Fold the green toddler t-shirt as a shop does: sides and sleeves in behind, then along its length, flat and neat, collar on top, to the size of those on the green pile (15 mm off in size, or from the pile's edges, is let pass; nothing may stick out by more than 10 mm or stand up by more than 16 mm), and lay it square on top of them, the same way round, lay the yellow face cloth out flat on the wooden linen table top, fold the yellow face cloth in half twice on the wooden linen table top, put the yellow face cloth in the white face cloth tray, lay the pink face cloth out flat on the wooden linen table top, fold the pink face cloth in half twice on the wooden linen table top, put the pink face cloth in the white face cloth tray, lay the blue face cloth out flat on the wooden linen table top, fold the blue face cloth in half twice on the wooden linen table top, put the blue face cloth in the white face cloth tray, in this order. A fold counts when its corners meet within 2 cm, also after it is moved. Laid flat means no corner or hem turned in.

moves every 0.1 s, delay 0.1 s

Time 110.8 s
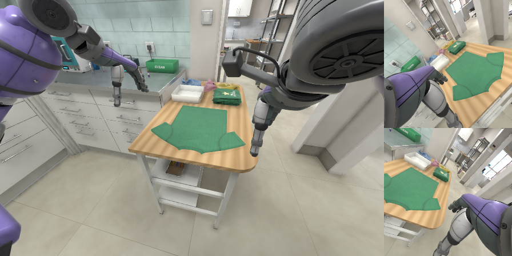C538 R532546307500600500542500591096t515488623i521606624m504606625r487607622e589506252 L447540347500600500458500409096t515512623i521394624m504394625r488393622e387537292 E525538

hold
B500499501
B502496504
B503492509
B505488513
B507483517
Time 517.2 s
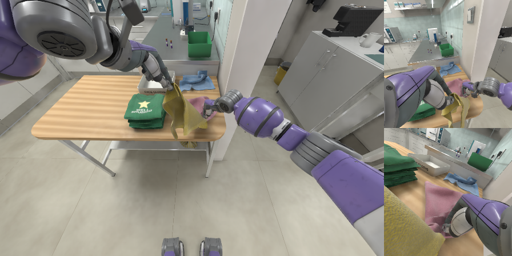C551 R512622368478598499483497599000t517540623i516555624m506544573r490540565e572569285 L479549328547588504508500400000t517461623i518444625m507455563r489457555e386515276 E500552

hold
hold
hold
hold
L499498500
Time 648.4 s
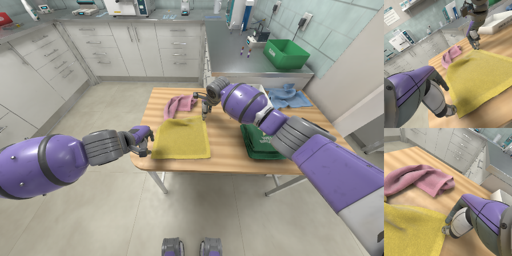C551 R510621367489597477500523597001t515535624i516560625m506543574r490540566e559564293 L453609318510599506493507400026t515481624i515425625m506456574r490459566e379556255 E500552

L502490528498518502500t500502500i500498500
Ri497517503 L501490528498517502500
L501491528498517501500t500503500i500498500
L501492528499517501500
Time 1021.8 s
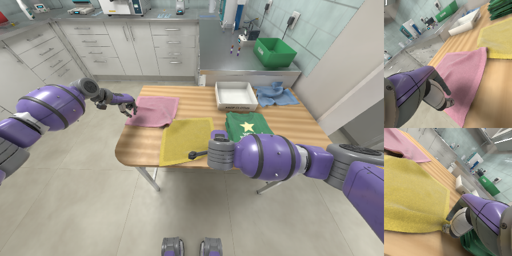C551 R520620319515598508514490598000t516539623i517556624m506545563r490543556e584569277 L418615366500600500436500423002t515465624i516441625m506456574r490460566e394555277 E500552

L496500509
L495501508
L496501508
L496501508
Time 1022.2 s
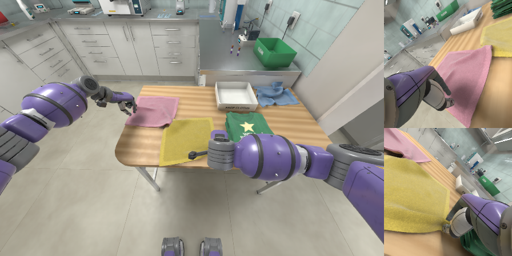C551 R520620319515598508514490598000t516539623i517556624m506545563r490543556e584569277 L417615369500600500436500423002t515465624i516441625m506456574r490460566e396555279 E500552

L497501509
L496501509
L496501508
L497501506
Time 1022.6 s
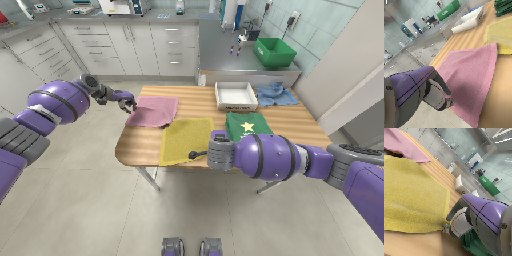C551 R520620319515598508514490598000t516539623i517556624m506545563r490543556e584569277 L415615373500600500436500423002t515465624i516441625m506456574r490460566e401555284 E500552

hold
hold
hold
L506497501500499500500t500501500
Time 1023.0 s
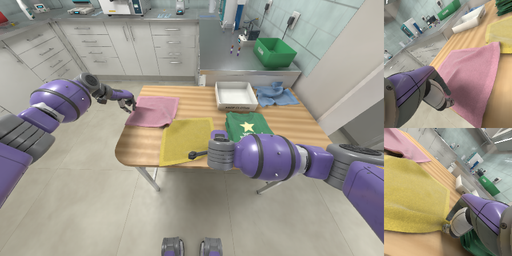C551 R520620319515598508514490598000t516539623i517556624m506545563r490543556e584569277 L415615374500600500436500423002t515465624i516441625m506456574r490460566e402555285 E500552

L514494503500498500500t500502500i499498500
L521493504500498500500
L524493505500497500500t500503500i499497500
L527494506500497500500
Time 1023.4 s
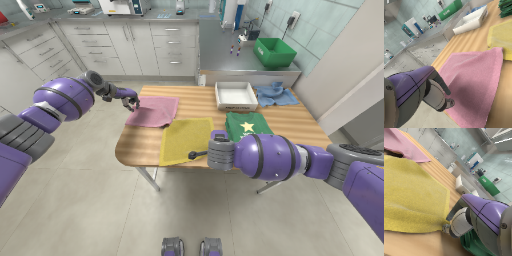C551 R520620319515598508514490598000t516539623i517556624m506545563r490543556e584569277 L421613375500600500438500421004t515467624i515439625m506456574r490460566e402554285 E500552

L529494507500496500500t500502500i500497500
L531496508500496500500t500502500
L532497508500496500500
L534500509500496500500
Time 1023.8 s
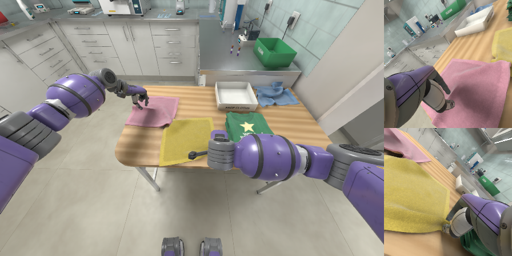C551 R520620319515598508514490598000t516539623i517556624m506545563r490543556e584569277 L432611378500600500443500418008t515470624i516437625m506456574r490460566e405554287 E500552

L536502510500496500500
L536506510500496500500e520500511
L534509509501496500500e521500511
L525511507501497500500e518502507
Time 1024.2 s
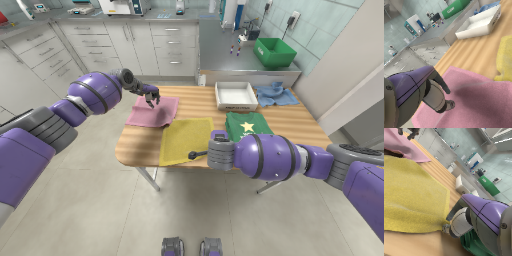C551 R520619319515598508514490598000t516539623i517556624m506545563r490543556e584569277 L448613382499600500448499415009t515470624i516437625m506456574r490460566e414555292 E500552

L515512505500497500500
L506516501
L502515501
L500510500
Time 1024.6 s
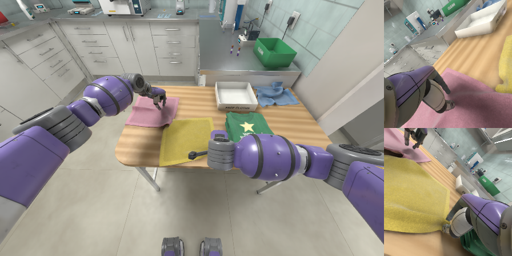C551 R520620319515598508514490598000t516539623i517556624m506545563r490543556e584569277 L452618383499600499450499413009t515470624i516437625m506456574r490460566e419556294 E500552

hold
hold
L499500500
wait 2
L500501500
hold
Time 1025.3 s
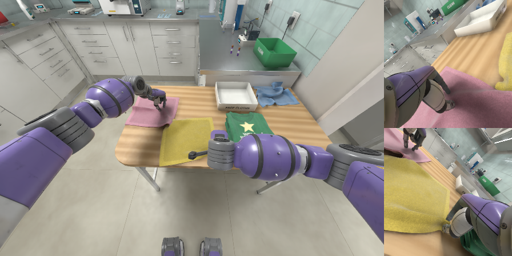C551 R520620319515598508514490598000t516539623i517556624m506545563r490543556e584569277 L452620383500600500450499413009t515470624i516437625m506456574r490460566e420557294 E500552

hold
hold
L500501500
L498501503
L497501507
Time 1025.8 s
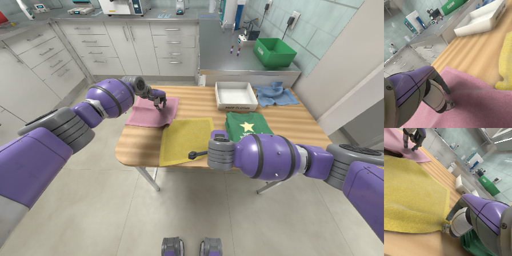C551 R520620319515598508514490598000t516539623i517556624m506545563r490543556e584569277 L452620383499600500450499413009t515470624i516437625m506456574r490460566e420557294 E500552

L496500509
L496501509
L496501509
L496501509
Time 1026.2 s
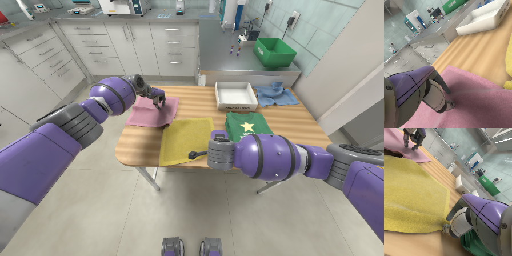C551 R520620319515598508514490598000t516539623i517556624m506545563r490543556e584569277 L451621387500600500450499413009t515470624i516437625m506456574r490460566e425556296 E500552

L495500509
L496500508i499499500
L498501504
hold
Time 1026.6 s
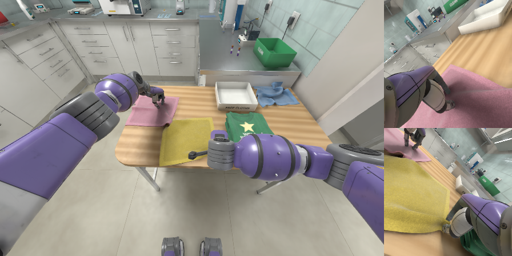C551 R520620319515598508514490598000t516539623i517556624m506545563r490543556e584569277 L449621390500600500450500413009t515470624i515437625m506456574r490460566e436552300 E500552

hold
L499500500500500500500
hold
L500501500
L500502500
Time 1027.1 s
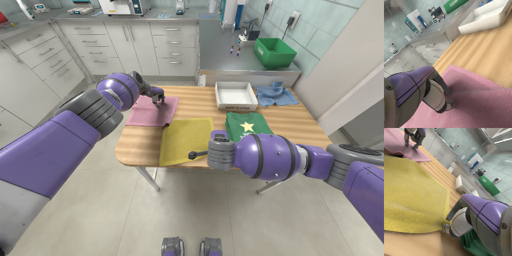C551 R520620319515598508514490598000t516539623i517556624m506545563r490543556e584569277 L449621390500600500450500413009t515470624i515436625m506456574r490460566e439551300 E500552

hold
Li500498501
L500502500
hold
L500502499t500501500
Li499498500
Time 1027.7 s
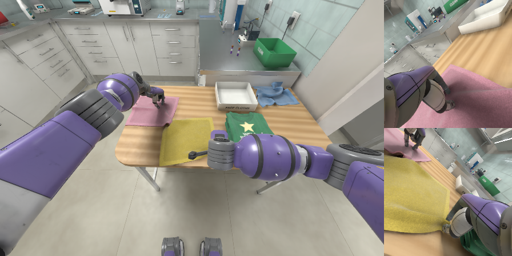C551 R520620319515598508514490598000t516539623i517556624m506545563r490543556e584569277 L449621390500600500450500413009t515470624i515436626m506456574r490460566e439551301 E500552

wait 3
R501500498 L500502500e496503499
R502500496 Le496503499
R502501494
R502501494
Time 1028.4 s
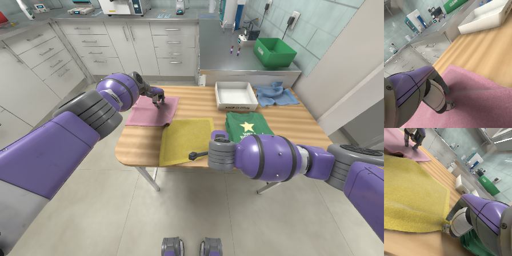C551 R521619319515598508514490598000t516539623i517556624m506545563r490543556e584569277 L449621390500600500450500413010t515471624i515436625m506456574r490460566e438551300 E500552

R502501495
R502500495 Li499497500
hold
hold
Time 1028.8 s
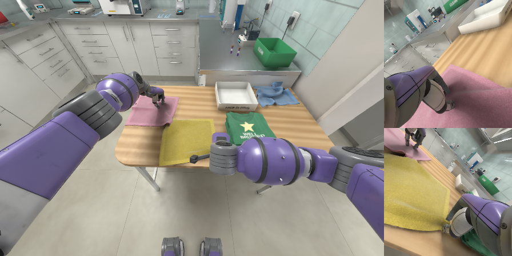C551 R521620316515598508514490598000t516539623i517556624m506545563r490543556e586569276 L449621390500600500450500413010t515471624i515436625m506456574r490460566e438551300 E500552

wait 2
R500501500 Lt500499500i500498500
Lt501495499i501504499m500500499r500500499
R500502500 Lt501492498i501507498m500500497r500500497
Lt501491497i501508498
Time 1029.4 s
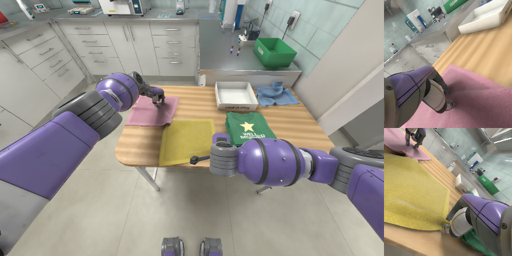C551 R521620316515598508514490598000t516539623i517556624m506545563r490543556e586569276 L449621390500600500450500413007t515469624i516437624m506456574r490460565e438551300 E500552

R500502500t501516494i502485494 Lt500494498m500500497r500500497
R500502498 Li500502500m500500497r500500497
R500502497t500511496i501489496m500500502r500499502 L500501499t500500501i500500501m500500497
R500502497t499501499i499498499m500499504r500499505 Lt500501501i500499501m500500497r500500497
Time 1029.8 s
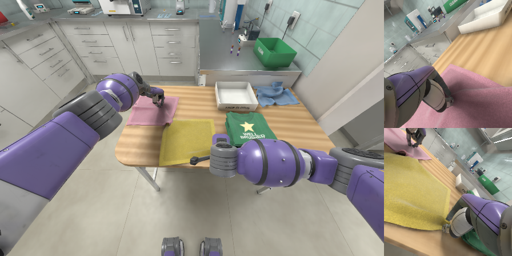C551 R521621315515598508514490598000t516539623i518556625m506545563r490543556e586570275 L449621390500600500450500413000t516462622i516443623m506456570r490460561e438551300 E500552

R500502498t499495501i499504501m500497508r500497507 L500502499i500498501m500500497
R500502497t499494501i498505501m500499508r500498507 Lt499502501r500499499
R500501497t499491501i498507501m500500506r500499505 L500502500i499498501m500500501r500499501
R500501497m500501504r500500503 Lt499502501i499497501r500499502
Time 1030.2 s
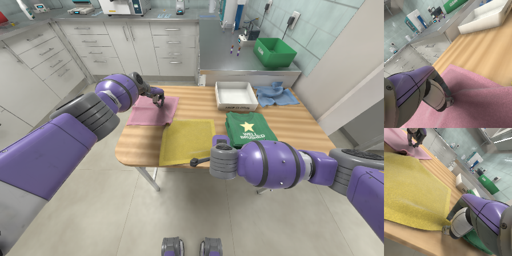C551 R521621314515598508514490598001t515536624i516560626m506543571r490540564e586570275 L449621390500600500450500413000t516463623i516442624m506456567r490459559e436552300 E500552

R500502498t500489501i499505500 Lm500500503r500500502
R500502498t501492501i500501500 Lt500502501m500500503r500501502
R500502497t501489501i500503500 Lm500500503r500501502
R500502497i500502500 Lr500500502
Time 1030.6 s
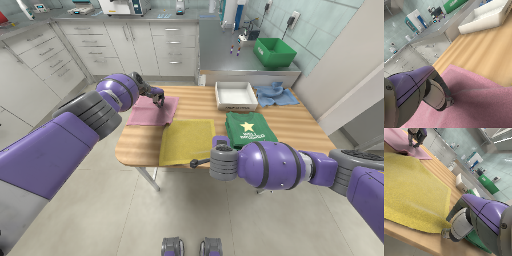C551 R521621313515599508514490598011t514529624i515565626m506544574r490540566e586570275 L449621390500600500450500413000t516463623i516442624m506456570r490460562e438551300 E500552

R500502497t501487501i500505500 Lm500500502r500500502
R499502497t501490501i500502500
R499502497t502487500i500505500
R500503497t502489500 Lr500500501
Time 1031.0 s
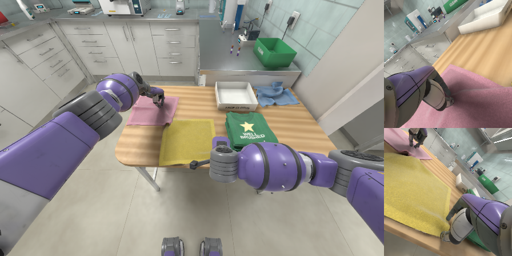C551 R521621312515599508514490598020t514521624i515569626m506544574r490540566e585571274 L449621390500600500450500413000t516463623i516442624m506456572r490460564e438551300 E500552

R500503498
Lt499503501
Rt502495501
Rt502496501 Lm500500501
R500502499t502497501 L499500500
R500499500t502497501 L499495500t500504501i500496501
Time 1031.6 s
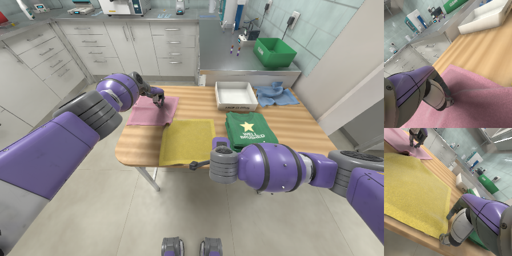C551 R521621312515599508514490599025t515518624i515572626m506544574r490540566e585571274 L449621390500600500450500413000t515464624i516441624m506456573r490459565e438551300 E500552

R500495500i500501499 L500489498t500505500i499496501m500500501r500500501
R499491501 L501485495t500509500i499492501
R499488502i500502500 L503483493500499499500t500503500i499498500
R499487503t499503500 L504483490500497499500t500507500i500494500
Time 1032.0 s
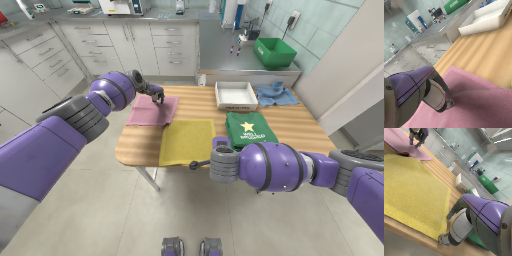C551 R521619311515599508514490599028t516515625i515573625m506544574r490540566e586570274 L449617389499600500450500413008t515469624i515437625m507456574r490459565e428553298 E500552

R498488503500499501500 L505484487500495499500t500502500i500498500
R498489504499498503500 L507484482499493498500t500505500i500495500
R498490506499497504500i500501500 L509483478499492497500t500502500i500498500e469493488
R498491509499496505500 L511484474499491498500t500504500i500496500
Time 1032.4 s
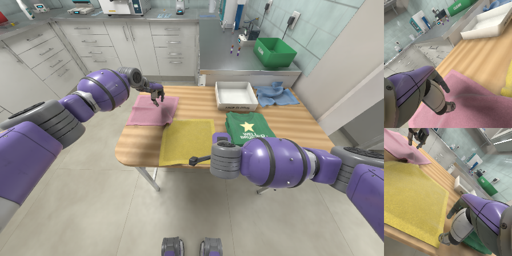C551 R520614313513599508513490599026t516518625i515574625m506544574r490540566e586569275 L451611384501600500456500410015t515474624i515432625m507456574r490459566e415552293 E500552

R497490511499496505500 L512484471499491498500t500502500i500498500
R496491512498497505500 L513487469499492497500t500503500i500497500
R496492513498496506500i500501500 L513488468499491497500
R496493515498496506500e506490503 L513491467499491498500t500503500i500497500
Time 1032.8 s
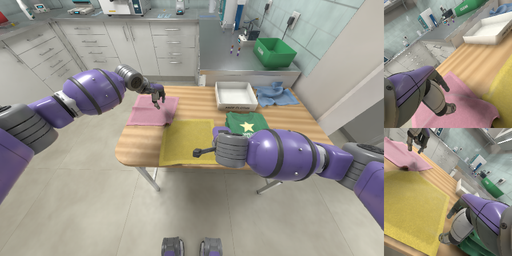C551 R519610317506600506508493599026t516518625i515575625m506544574r490540566e588566276 L456605373504600499467501406020t515478624i515429625m507456574r490459566e404550288 E500552

R496494516499496505500t500499500e505490503 L513494467498491498500
R496495515499496505500 L512497469498492498500t501502500
R496496515499497505500i500501500 L511499471499493498500t501502500i500498500
R497498515498497504500 L510503471499493498500t500502500
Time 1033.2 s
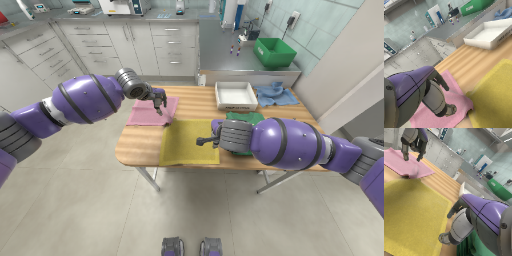C551 R517608323499600504503496600027t515517625i515576625m506544574r490540566e590562277 L461602360507600499479500402024t515480624i515426625m506456574r490459566e398551283 E500552

R497498515498498503500 L510503473499494498500t500502500
R497498516499498503500 L509504474499494499500
R497498516499498503500 L508505475500495499500t500501500i500499500
R498499514499498502500 L507507477500495499500t500501500e497504495
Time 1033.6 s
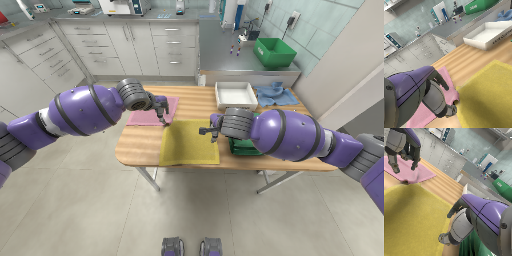C551 R515607330493600502499498600028t515517625i515577625m506544574r490540566e590561278 L465603347509600499489500401027t515482624i515424625m506456574r490459566e395555279 E500552

R498499514499499502500t500499500 L507507479499496499500t500501500i500499500
R498500512500499502500 L506507482499496499500
R499500510500499502500 L505506485499497500500
L503503491500498500500
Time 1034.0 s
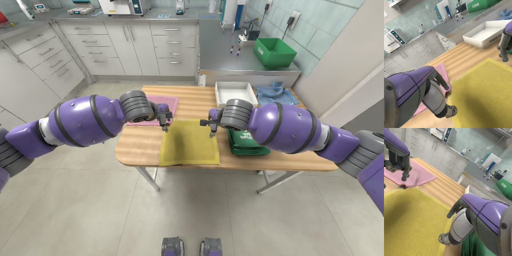C551 R514606335490600500498499600028t515517625i515577625m506544574r490540566e589560279 L468605339510599499495500400029t515483624i515423625m506456574r490459566e395556278 E500552

R500500502
hold
hold
hold
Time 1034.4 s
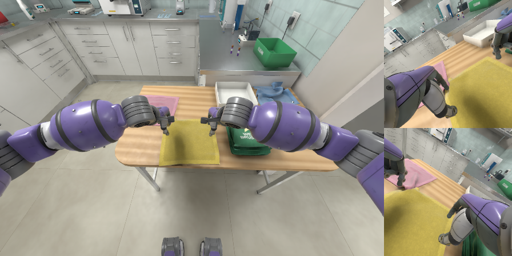C551 R514606336490599500497500600029t515516625i515577625m506544574r490540566e589560279 L468606337510599500497500400029t515483624i515423625m506456574r490459566e395557277 E500552

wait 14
R500504500 L500504499
R499508500 L500509498
R499512499 L500513497
R500514499500499499500e499502500 L500514497500499501500
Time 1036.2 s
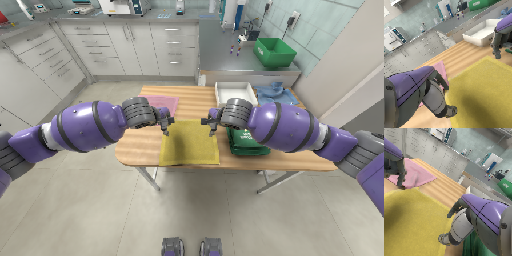C551 R514609336490599500497500600029t515516625i515577625m506544574r490540566e589561279 L468608337510599500496500400029t515483624i515423625m506456574r490459566e395558277 E500552

R500516499 L500516497
R500516500500500499500 L500517497
R500516500 L500516497
R500514500 L500516497
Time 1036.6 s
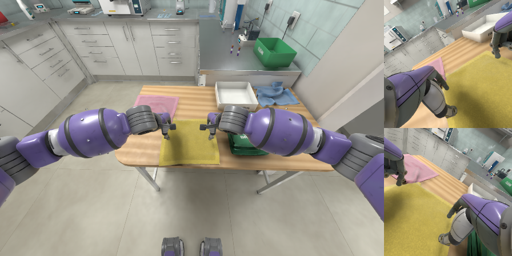C551 R514614336491600500497500600029t515516625i515577625m506544574r490540566e588562278 L468614336509600500497500400029t515483624i515423625m506456574r490459566e396561276 E500552

R500513499 L500513498500500501500
R500510499 L500510498
R500506500 L500506498
R500503500
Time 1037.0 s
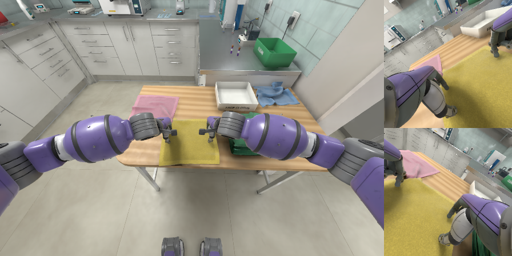C551 R514619336491600500497500600029t515516625i515577625m506544574r490540566e587565277 L468619335509600500497500400029t515483624i515423625m506456574r490459566e396563275 E500552

hold
hold
hold
R500501500 L500501501
R500502500 L500502501
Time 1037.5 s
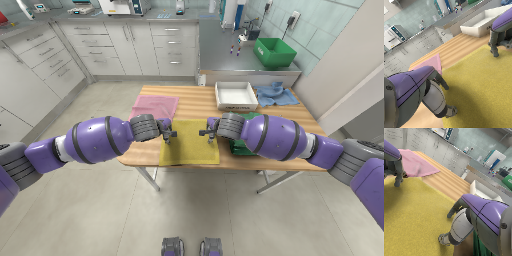C551 R514620336491600500497500600029t515516625i515577625m506544574r490540566e587565277 L468620334509600500497500400029t515483624i515423625m506456574r490459566e396563274 E500552

R500504500 L501503500
R500504500 L500503499
R500503500 L500503500
R500503500 L500503500
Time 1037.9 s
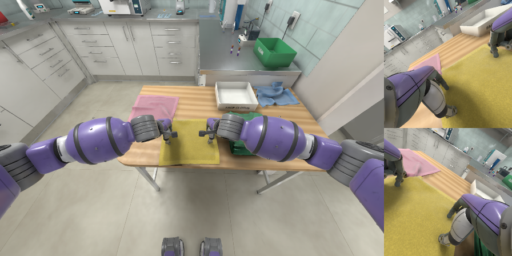C551 R514621336491600500497500600029t515516625i515577625m506544574r490540566e587566277 L468621335509600500497500400029t515483624i515423625m506456574r490459566e397564274 E500552

R500504500
Rt500501500i500499500
R500503500t500506499i500495499m500500499r500500499 L500503500t500495500i500505500
R500503501t500511498i501490498m500500497r500500497 L500503501t501490499i501510499m500500497r500500498
Rt501518497i502484497 L500503501t501483497i501517497r500500497
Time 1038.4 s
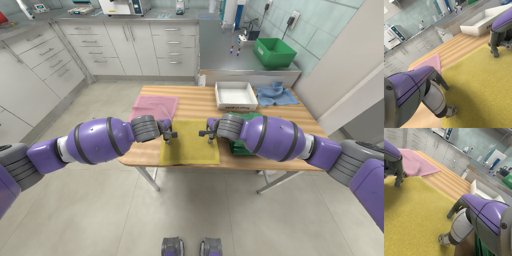C551 R514621336491600500497500600026t515518624i515574625m506544574r490540565e587566277 L468621335509600500497500400027t515482624i515425625m506456574r490459566e397564275 E500552

R500502502t501520496i502483496m500500497r500500497 L500503501t501480495i502519495m500500497
Rt501516497i501487497m500500497r500500497 L500502501t501485497m500500497r500500497
R500502502t500508498i500493499m500500497 L500502502t500495500i500504500m500500497r500500497
Rt499500501i499500502m500500497r500500497 Lt499502502i499498502m500500497
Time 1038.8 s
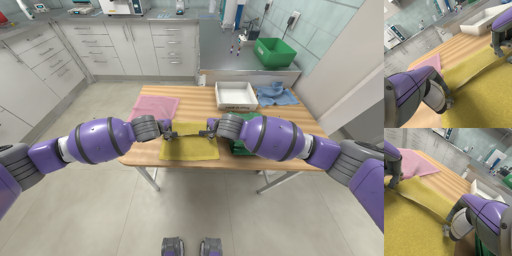C551 R514622336491600500497500600000t516537621i517557621m507544569r490540561e587566277 L468622335509600500497500400000t516463621i517442622m507456569r490459562e397564274 E500552

R499502501t499498501i499501501 L500502501500499500500t499503502r500500498
R500503502t499496502i499504502m500500501r500501500 L500503502t499504501i499496501m499500500r500500501
Rt499493502i499507502r500500504 Lt499507502i499494502m500500502r500500504
R500503501t500491503i499509503m500500502r500499506 Lt499508502i499493502m500500502r500500506
